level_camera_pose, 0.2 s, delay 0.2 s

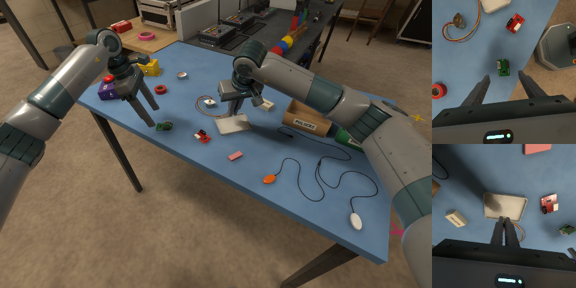R 61 471 591, -9 93 36, -97 0 -26, 6. L -227 468 570, 29 96 1, 4 0 -100, 82. Camera 531, 0 74 67, 100 0 0
R515618398491593536403500474006 L443617393529596501504500400082

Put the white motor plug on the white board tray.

R517625395490593536403500474000 L440600393529596501504500400090
